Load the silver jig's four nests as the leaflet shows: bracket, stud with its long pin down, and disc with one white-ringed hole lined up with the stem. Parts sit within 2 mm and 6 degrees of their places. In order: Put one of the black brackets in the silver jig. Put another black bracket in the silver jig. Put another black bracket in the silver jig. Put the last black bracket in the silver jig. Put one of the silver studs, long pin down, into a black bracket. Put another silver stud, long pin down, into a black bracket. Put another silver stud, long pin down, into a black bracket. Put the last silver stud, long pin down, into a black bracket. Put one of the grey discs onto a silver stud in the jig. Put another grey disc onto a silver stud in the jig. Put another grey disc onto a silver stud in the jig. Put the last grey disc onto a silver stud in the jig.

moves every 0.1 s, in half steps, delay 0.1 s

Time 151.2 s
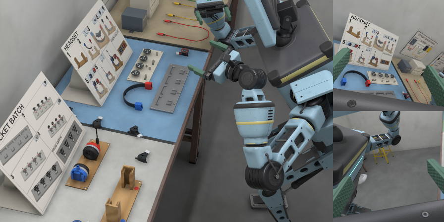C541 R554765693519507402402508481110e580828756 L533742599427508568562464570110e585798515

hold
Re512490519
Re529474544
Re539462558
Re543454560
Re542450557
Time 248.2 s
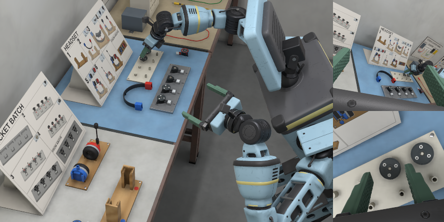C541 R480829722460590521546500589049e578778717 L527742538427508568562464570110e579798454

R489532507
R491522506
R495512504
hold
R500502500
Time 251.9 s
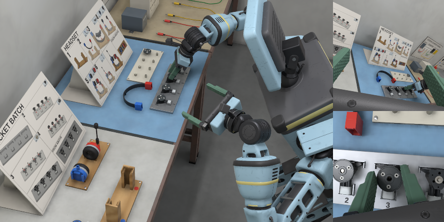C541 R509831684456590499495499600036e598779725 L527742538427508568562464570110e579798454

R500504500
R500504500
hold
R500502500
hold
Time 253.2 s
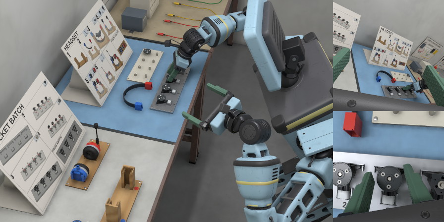C541 R508832684456590499495499600045e598779725 L527742538427508568562464570110e579798454

R496462510500500500504
R480468547
R460484586498498499500
R451498608497496501500
R449502615
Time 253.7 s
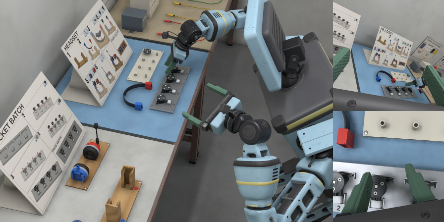C541 R503826697457590498494500600049e599779725 L527742538427508568562464570110e579798454

R448504616501498503500e478496493 Le500498500
R448504616502496501500e466494490
R448502616501496503500
R453506610
R463504581502498501500
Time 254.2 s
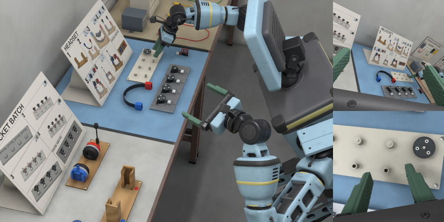C541 R489827728456589496491500600049e589778722 L527742538427508568562464570110e579798454

R474502552
R489500526
hold
hold
hold
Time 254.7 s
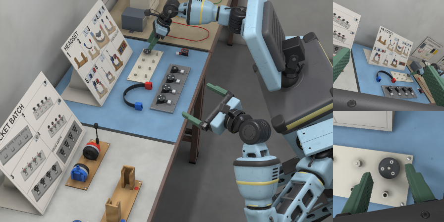C541 R485827738455589496490500600049e584779720 L527742538427508568562464570110e579798454

R491514499
R487526499
R483532497
R484530499
R489522498
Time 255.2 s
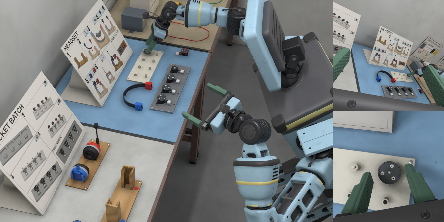C541 R482832737455589496490500600049e580780718 L527742538427508568562464570110e579798454

R496512500
R497506501
hold
hold
R501498498500500500460
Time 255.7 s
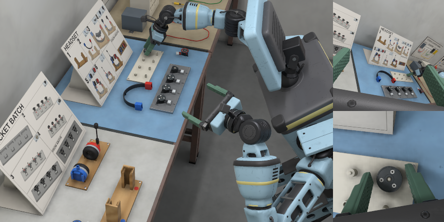C541 R480835737455589496490499600049e579781718 L527742538427508568562464570110e579798454

R500498500500500500460
R500500500500500500460
R500500500500500500490
R500500500500500500490
R500500500500500500490
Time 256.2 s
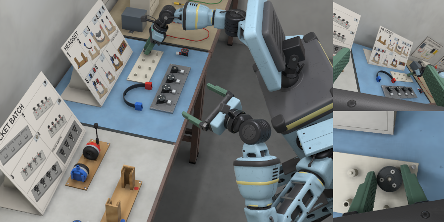C541 R480835737455589496490499600037e579781718 L527742538427508568562464570110e579798454

hold
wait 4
R500484500
R504468498500502500500
R520458479500512500500
R540462459500524500500
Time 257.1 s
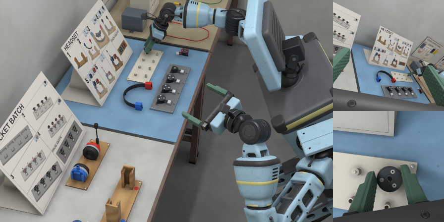C541 R482829735455589498494499600037e582779719 L527743538427508568562464570110e579798454

R557476443500534500500
R564494436500538500500
R568502434500540500500
R570504430498540499500
R571504429498542499500
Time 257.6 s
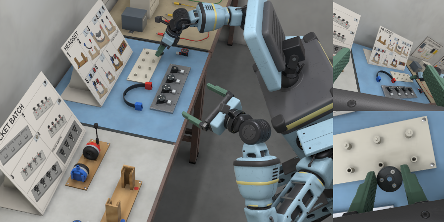C541 R501826716457589516532499595037e599778725 L527742538427508568562464570110e579798454

R570504430501542498500
R569504432501540498500
R568504434499538497500
R552502450499530497500
R535502467499520497500
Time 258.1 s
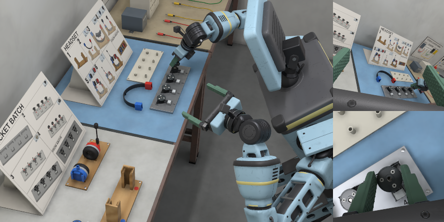C541 R517827701464589528560499580037e603778726 L527742538427508568562464570110e579798454

R515502483499510497500
hold
R501502498
R500502500500500500500
hold
R499500502
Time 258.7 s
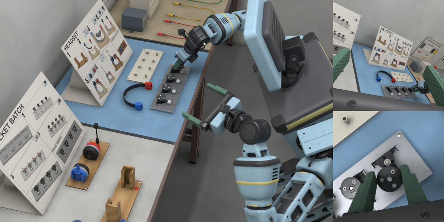C541 R519827699466589530563498577037e602778726 L527742538427508568562464570110e579798454

R490504508
R482510514
R478514517
R478516517
R485514512
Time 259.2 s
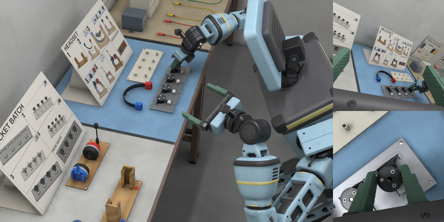C541 R514830703466589530563498578037e600779725 L527742538427508568562464570110e579798454

R495508504
R500504500
R502504501
R500504500
R500502500
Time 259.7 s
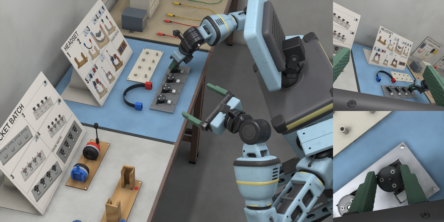C541 R514832703466589530563498578037e599779725 L527742538427508568562464570110e579798454

hold
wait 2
R499500502500500500510
R499500502500500500508
hold
hold
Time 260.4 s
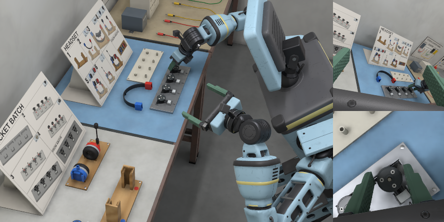C541 R514832703466589530563498578045e599779725 L527742538427508568562464570110e579798454

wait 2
R500484500
R499468497498498499525
R498448480496484495500
R497436460494468491500
R496430446491454487500
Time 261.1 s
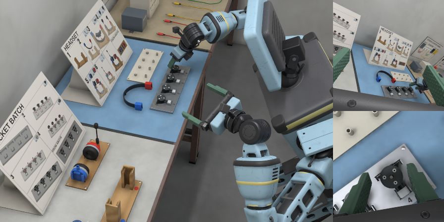C541 R513821699466591523554499584070e599778725 L527742538427508568562464570110e579798454

R496432439491448485500
R497436437492448483500
R498442442493452484500
R498458458496464488500
R499474476498478492500
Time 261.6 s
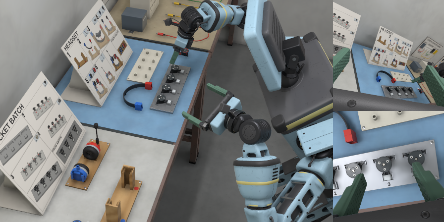C541 R513806685472596505515500599070e590775723 L527742538427508568562464570110e579798454

R500486488499490497500
R500496496500496500500
hold
hold
hold
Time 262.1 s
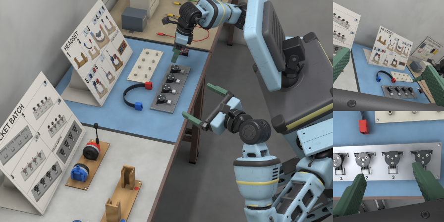C541 R513804683474597502507500600070e588775722 L527742538427508568562464570110e579798454

hold
hold
hold
hold
hold
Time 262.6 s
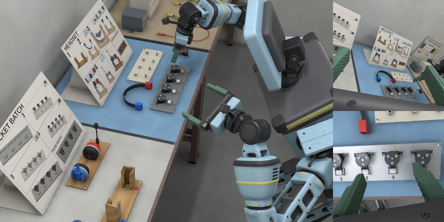C541 R513804683474597502507500600070e588775722 L527742538427508568562464570110e579798454

hold
hold
hold
hold
hold
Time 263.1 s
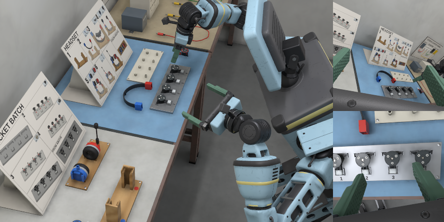C541 R513804683474597502508500600070e588775722 L527742538427508568562464570110e579798454

done
